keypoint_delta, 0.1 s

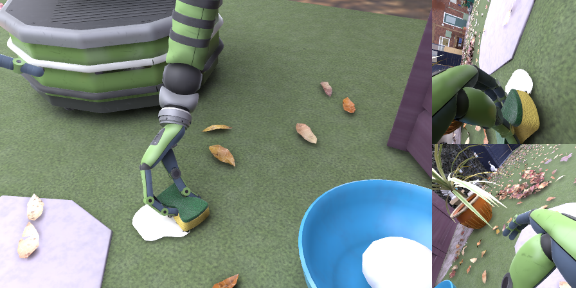R -312 252 449, 84 41 -35, -42 8 -90, 118, tips 15 -28 141, 23 110 144, 6 110 144. L -84 530 496, 37 80 -47, 77 2 64, 42, tips 14 -7 146, 24 -65 145, 6 -63 145. Camera 559, -2 61 79, 100 3 0

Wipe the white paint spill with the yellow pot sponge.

R500500500500500500500500500 L476498481480501484504497503t501496500i500504499m500503499
